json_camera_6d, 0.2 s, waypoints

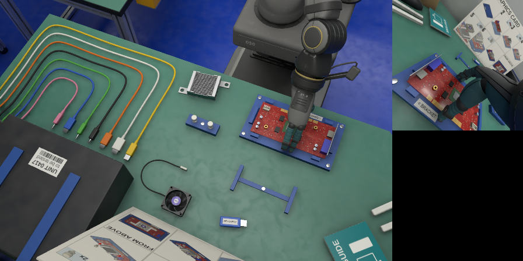R 218 -3 847, 8 42 91, -43 83 -35, 81, tips 13 -9 104, 20 87 105, 6 88 105. Base. Camera 801, -8 -43 -90
{"arm": {"position": [0.218, -0.003, 0.847], "rotation": [0.900, 0.359, -0.248, -0.429, 0.835, -0.346], "gripper": 0.081, "thumb": [0.013, -0.009, 0.104], "index": [0.020, 0.087, 0.105], "middle": [0.006, 0.088, 0.105]}, "base": [0.000, 0.000, 0.000]}

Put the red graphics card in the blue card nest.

{"arm": {"position": [0.216, -0.011, 0.832], "rotation": [0.900, 0.359, -0.248, -0.428, 0.835, -0.345], "gripper": 0.081, "thumb": [0.013, -0.009, 0.104], "index": [0.020, 0.086, 0.105], "middle": [0.005, 0.088, 0.105]}, "base": [0.000, 0.000, 0.000]}
